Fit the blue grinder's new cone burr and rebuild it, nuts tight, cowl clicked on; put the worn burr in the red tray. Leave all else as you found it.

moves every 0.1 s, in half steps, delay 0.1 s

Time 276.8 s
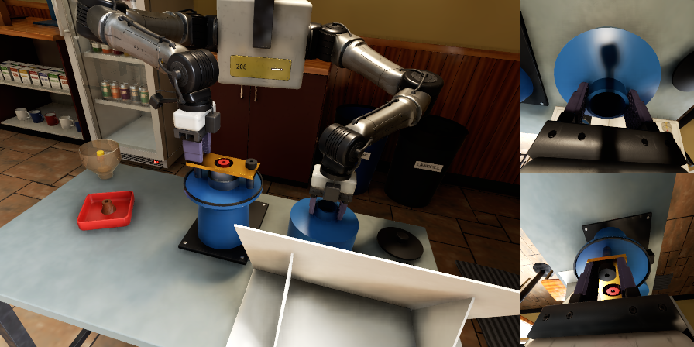C533 R471585397500600500505500600031e408526448 L547617392500600500597500474057e607557446

R500500500500390500500
R500500500500390500500e498510499
R500500500500388500500
R500500500500388500500e501504498
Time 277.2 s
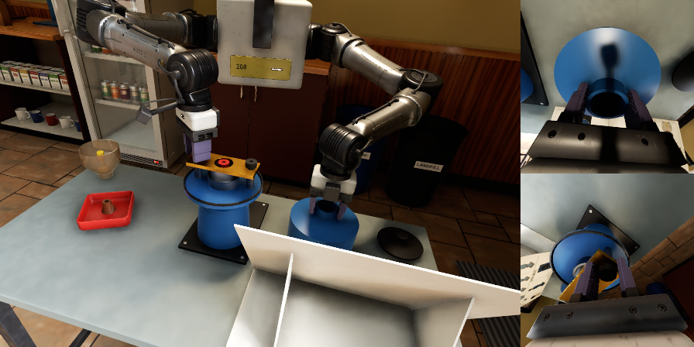C533 R471585397500600500429500571031e408528448 L547617392500600500597500474057e607557446

R500500500500388500500
R501498498500388500500
R500500500500388500500e498512499
R500500500500392500482
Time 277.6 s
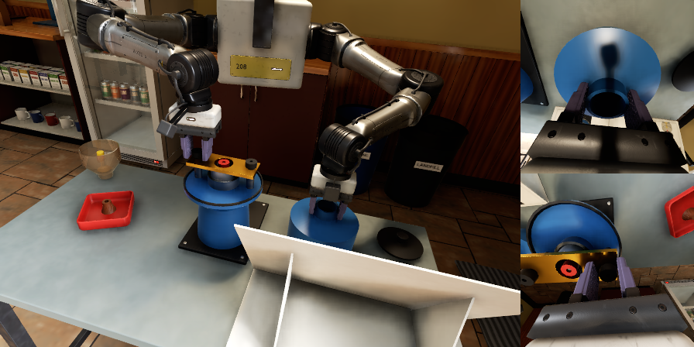C533 R471585397500600500400500495031e408530448 L548617392500600500597500474057e607557446

R500500500500406500500e500502500
R500500500500428500500
R500500500500460500500
R500502500500486500500
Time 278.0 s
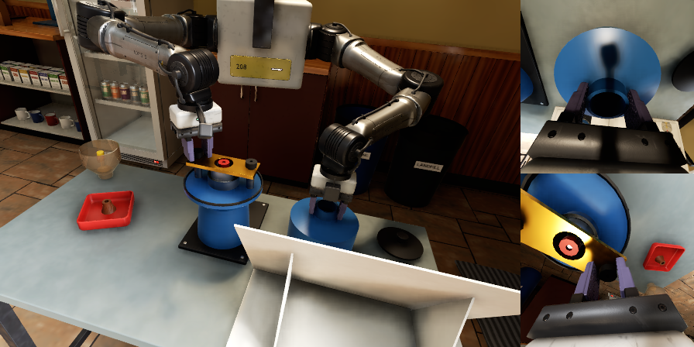C533 R471585396500600500416500445025e408531448 L547617392500600500597500474057e607557446

hold
hold
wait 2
R502502501500528500500
R502502501500560500500
